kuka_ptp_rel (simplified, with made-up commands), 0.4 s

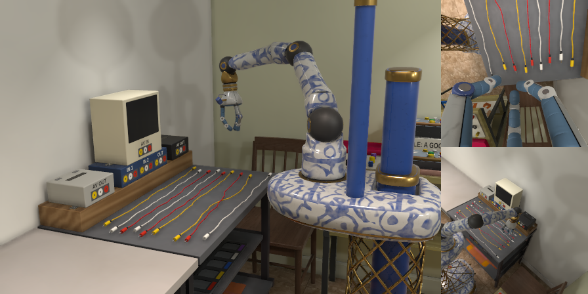R joints -116 -49 -126 74 -35 83 29, 485 -287 211, -11 9 -99, 75 -64 -14, 23, tips 0 -34 147, 10 6 147, -10 6 147. Torso joints 544. Base. Camera -202 1466 608, 38 -89 -25, -92 -39 -2

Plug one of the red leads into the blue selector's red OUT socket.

PTP_REL {A1 -3.52, A2 -7.06, A3 1.00, A4 -6.91, A5 -2.94, A6 0.84, A7 16.81}
GRIP(22.5)
